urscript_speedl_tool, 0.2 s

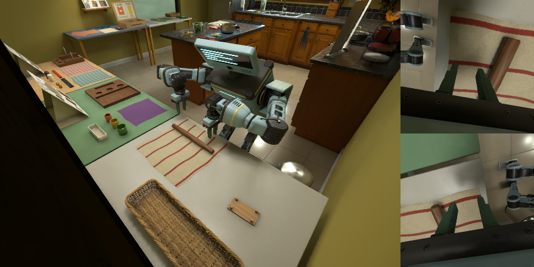R -129 654 1012, -1 100 0, 70 1 72, 38. L 60 680 797, -1 100 0, -70 -1 -72, 35. Base. Camera 737, -1 65 76, 100 1 0

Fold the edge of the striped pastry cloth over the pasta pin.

speedl(in_tool([-0.171, 0.005, 0.081, 0.00, 0.00, 0.00]), a=5) # right
rq_move(173) # right
speedl(in_tool([0.057, -0.059, 0.041, 0.00, 0.00, 0.00]), a=5) # left
rq_move(174) # left
set_base([0.000, 0.000, 0.00])
